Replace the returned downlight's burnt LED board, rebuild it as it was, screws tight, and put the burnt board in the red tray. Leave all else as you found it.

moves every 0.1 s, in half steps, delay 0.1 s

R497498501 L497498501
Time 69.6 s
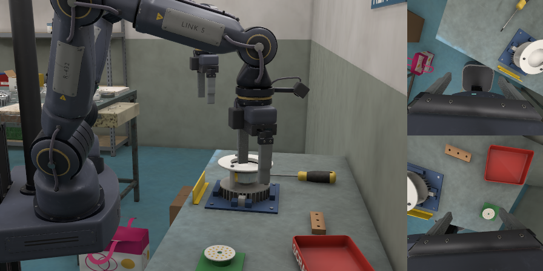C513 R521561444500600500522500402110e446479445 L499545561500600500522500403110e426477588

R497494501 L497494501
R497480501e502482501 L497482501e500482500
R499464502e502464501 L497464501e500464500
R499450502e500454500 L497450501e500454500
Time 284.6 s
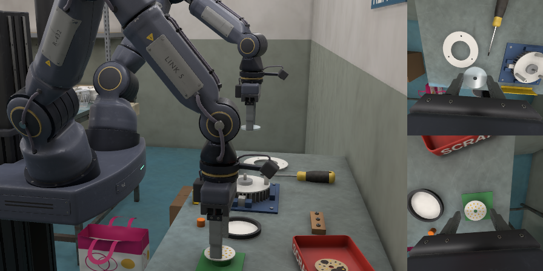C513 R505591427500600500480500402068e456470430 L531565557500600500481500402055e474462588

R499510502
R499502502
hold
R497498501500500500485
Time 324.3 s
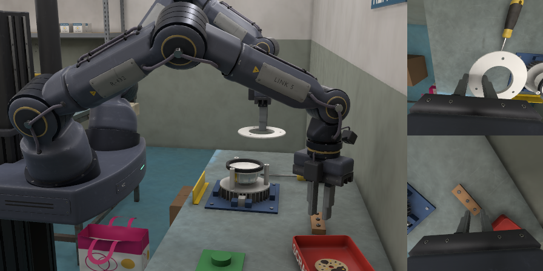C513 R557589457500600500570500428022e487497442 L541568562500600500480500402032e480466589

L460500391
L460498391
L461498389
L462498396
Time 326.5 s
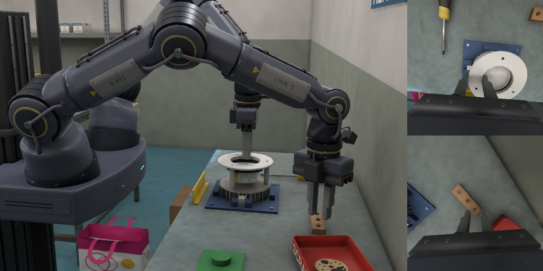C513 R557589457500600500570500428022e487497442 L525575518500600500483500401032e487468566

L498504499
hold
hold
hold
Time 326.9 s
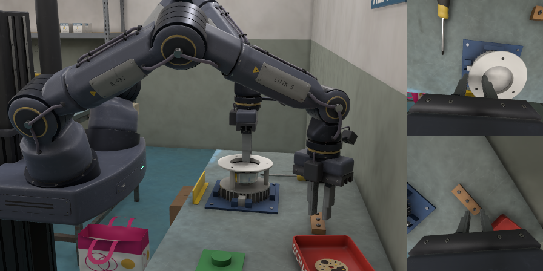C513 R557589457500600500570500428022e487497442 L525576518500600500483500401032e487468566

hold
L497500501
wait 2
R499512502 L499500502500500500515
R499524502
R497528501
R497522501
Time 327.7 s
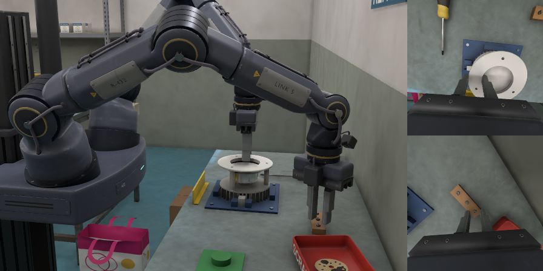C513 R557592457500600500570500428022e488499443 L525576518500600500483500401033e487468566

R497512501 L497500501
hold
R497500501501500498478
hold
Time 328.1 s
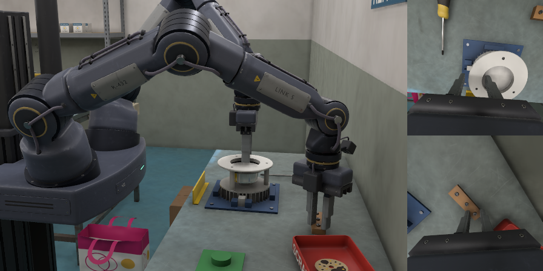C513 R557594457500600500570500428022e489500443 L525576518500600500483500401047e487468566

hold
hold
hold
hold
R498496499 L499496502
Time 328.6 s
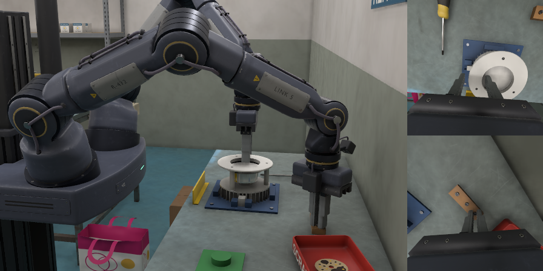C513 R557594457500600501570500428007e488500442 L525576518500600500483500401047e487468566

R498482499 L501476503
R499460502 L505454504500500500497
R497432505 L517444510500502500500
R495412506 L535452519501504498500
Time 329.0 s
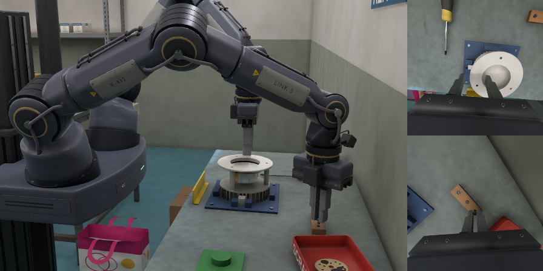C513 R557589457500600501570500428007e487498442 L526570518500600500483500402047e485467567

R488400516 L561470530499506497500
R478398534 L582484542500508496500
R464414554 L593494547500508496500
R452432570 L598498550500510496500e543538517
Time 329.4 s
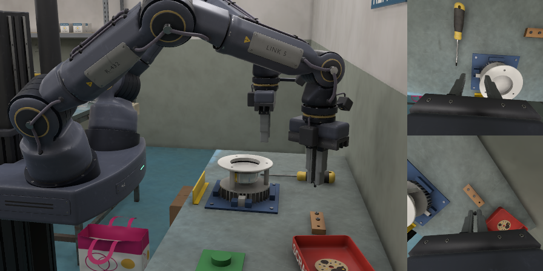C513 R554570462501600501570500428007e482488444 L540565525502600500478500402044e486468571

R443456586499500502500 L593502547498510495500
R438476595e477464525 L584504543498508495500
R438490597e482472525 L561516530500506496500
R435496598 L544528520
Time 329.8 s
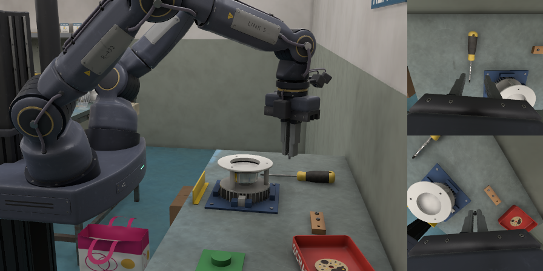C513 R543562480500600500569500428007e475477449 L559566534505600498472500404044e494475574

R436498596 L520536509
R436500596 L507534503
R436500596 L500528500
R436500596 L498524499
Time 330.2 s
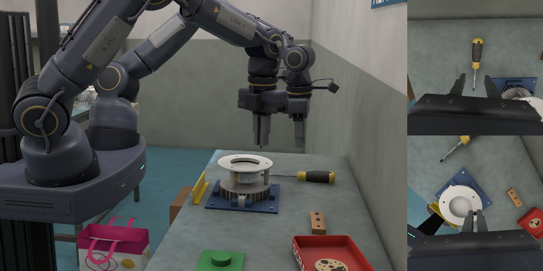C513 R530562500500600500569500428007e472472456 L563573536505600499471500404044e499480574

R447498581 L498514499
R457502564
R473512540
R483520523
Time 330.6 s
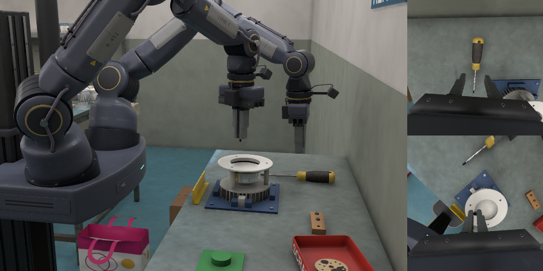C513 R520562516500600500569500428007e470469464 L563576536505600499471500404044e500482573

R491518509
R497514503
R498508499
R499506497
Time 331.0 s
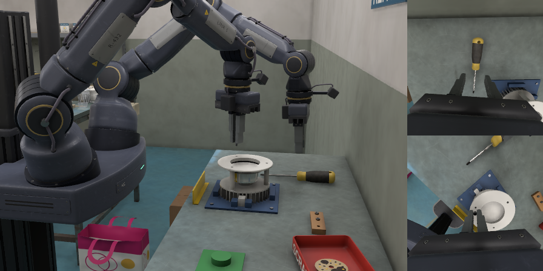C513 R519566518500600500569500428007e472470466 L563576536505600499471500404044e500482573

hold
hold
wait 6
R498514499
R498530499
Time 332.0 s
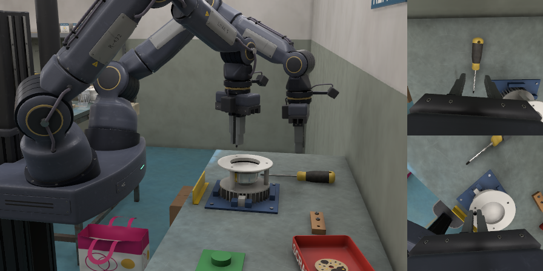C513 R519566517500600500569500428007e472470466 L563576536505600499471500404044e500481573

R496534498 L498498499500502500500
R497522501
R497510501
R497504501
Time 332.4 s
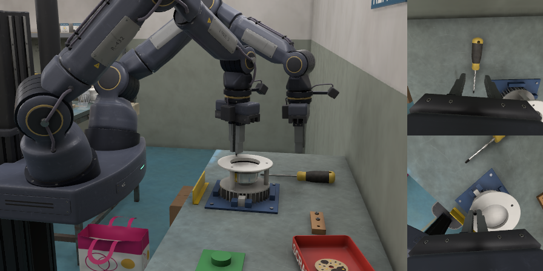C513 R519572517500600500570500428007e474472467 L563576536505600499470500405044e500482573

R498504499
R498504499
R498502499
hold
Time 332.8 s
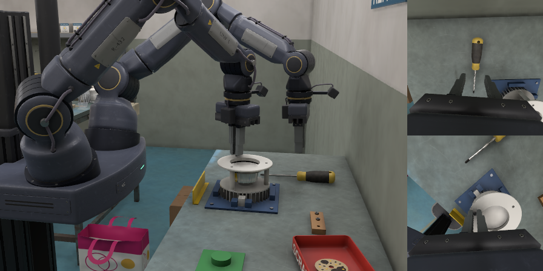C513 R519573518500600500569500428008e474473468 L563576536505600499470500405044e500482573

hold
R497500501500500500514
hold
hold
hold
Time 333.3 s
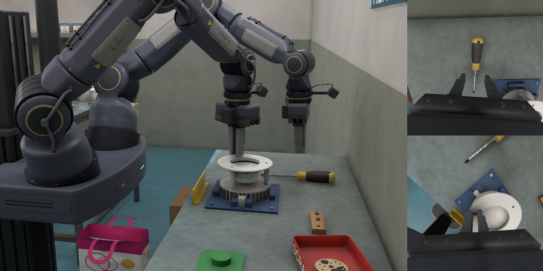C513 R519573518500600500570500428017e475473468 L563576536505600499470500405044e500482573

R499486497
R500462496
R505448489
R513454477
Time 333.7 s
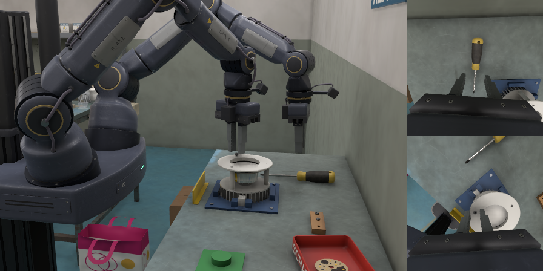C513 R519569517500600500569500428021e472471466 L563576536505600499470500404044e500482573

R529468456
R547484436
R561494416
R564500409
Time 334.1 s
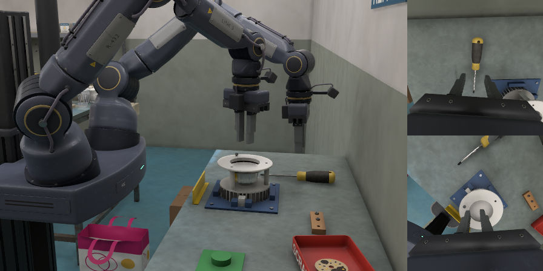C513 R525563509500600500569500428021e472471462 L563576536505600499470500404044e500482573

R565500407
R569500404
R569500402
R569506404
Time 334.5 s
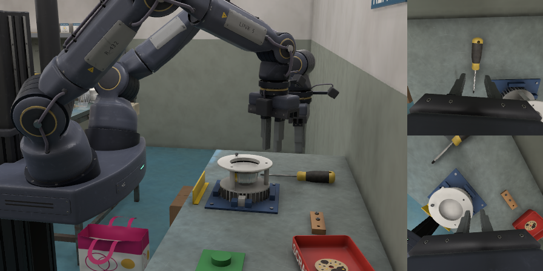C513 R539564490500600500570500428021e476476454 L563576536505600499470500404044e500482573

R564520413
R560538418
R547560436
R533582452e537566482
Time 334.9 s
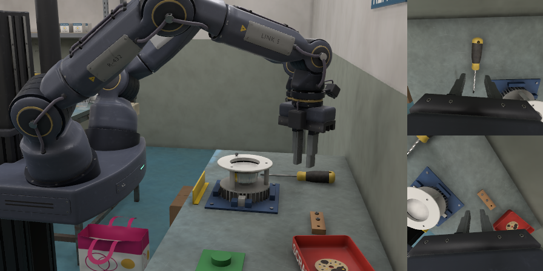C513 R553568472500600500570501428021e482485449 L563576536505600499470500404044e500481573

R521586470
R509572486
R502548496
R500528500
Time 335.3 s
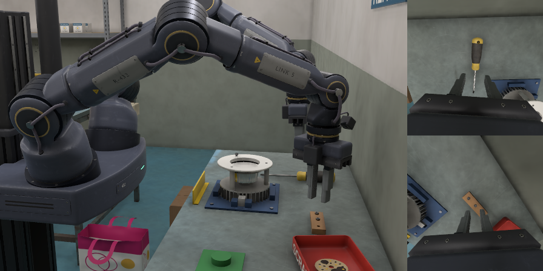C513 R559584464500600500570500428021e488496446 L563576536505600499470500404044e500482573

R499512502
R497506501
hold
hold
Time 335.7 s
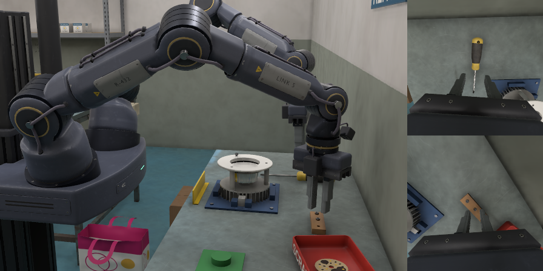C513 R559589464500600500570500428021e489498446 L563576536505600499470500405044e500482573

hold
R498510499
R499522502
R499528502
R497522501
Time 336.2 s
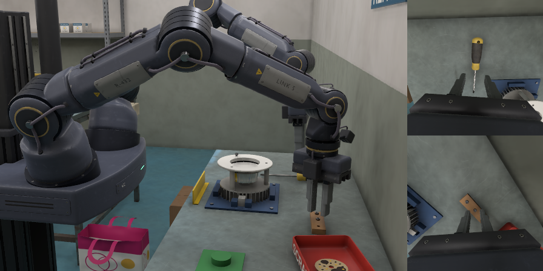C513 R559591464500600500570500428021e489499446 L563576536505600499470500404044e500482573

R496514498
hold
hold
R500498500500500500478
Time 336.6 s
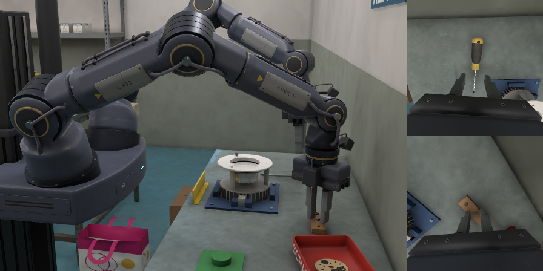C513 R559594464500600500570500428022e490501446 L563576536505600499470500404044e500482573

hold
hold
R497498501
hold
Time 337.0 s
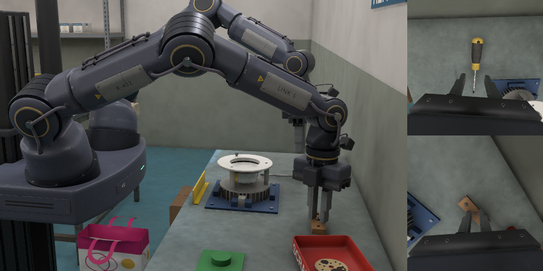C513 R559594464500600500570500428010e490501446 L563576536505600499470500405044e500482573

hold
R498490499
R498474499
R497450501
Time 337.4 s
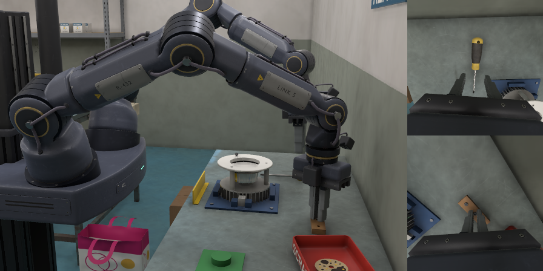C513 R559593464500600500570500428008e490501446 L563576536505600499470500404044e500482573

R495428502
R490412507
R479402512
R462406524
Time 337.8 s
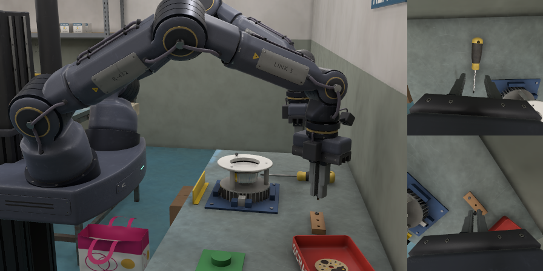C513 R558578465500600500570500428008e487494446 L563576536505600499470500404044e500482573

R446420537
R433440546
R418458554
R411478560
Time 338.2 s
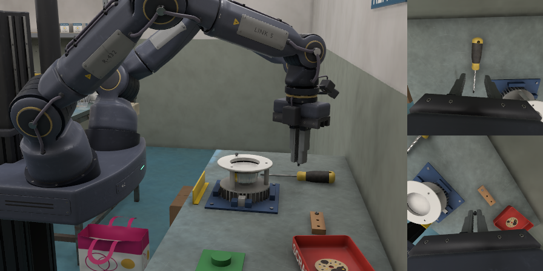C513 R544562475500600500569500428008e475477447 L563576536505600499470500404044e500482573

R410492562
R410498562
R410500562
R417500556e471474506
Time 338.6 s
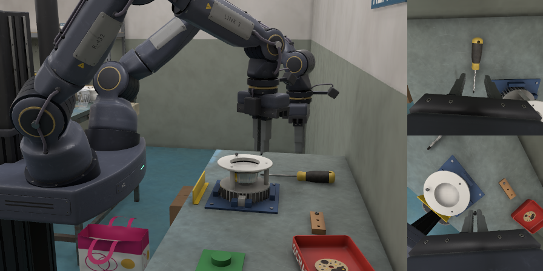C513 R528561486500600500570500428008e468470449 L563576536505600499470500404044e500482573

R432500543
R453506529
R472516518
R484520510
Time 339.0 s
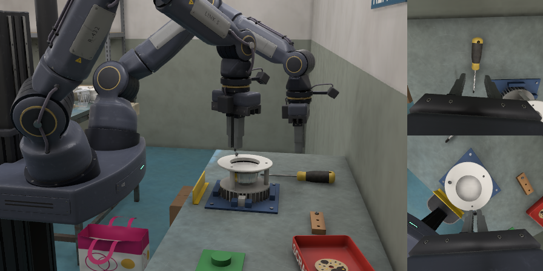C513 R515562494500600500570500428008e462465451 L563576536505600499470500405044e500482573

R494516504
R497510501
R498506499
R498504499
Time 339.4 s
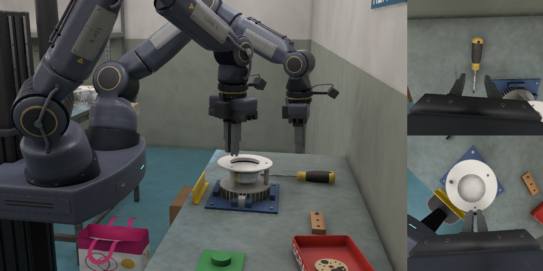C513 R514566495500600500569500428008e463466451 L563576536505600499470500404044e500482573

hold
hold
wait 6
R497516501
R497530501
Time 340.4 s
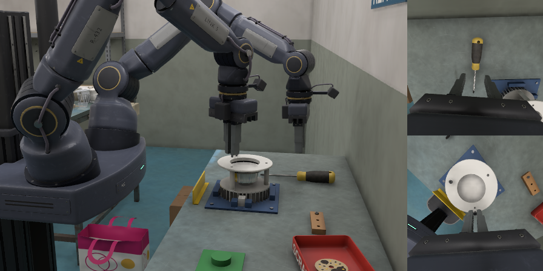C513 R514566495500600500569500428008e464466451 L563576536505600499470500404044e500482573

R496532500
R498522499
R498512499
R501504498
